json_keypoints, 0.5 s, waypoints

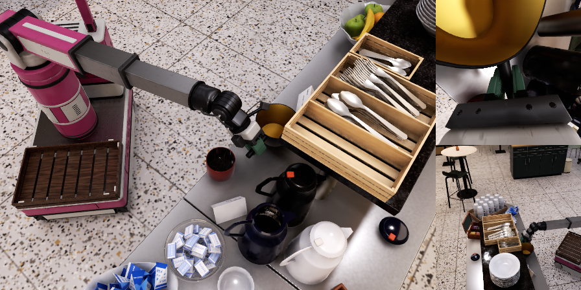R 596 871 79, 38 51 -77, 57 53 63, 17. Camera 1108 695 950, -53 5 -85, 10 99 0
{"arm": {"points": [551.2, 809.2, 171.5, 585.7, 860.8, 67.1, 607.0, 880.4, 90.5]}}

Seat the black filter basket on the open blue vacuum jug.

{"arm": {"points": [600.1, 758.2, 252.5, 639.1, 814.5, 153.5, 650.6, 825.0, 166.0]}}
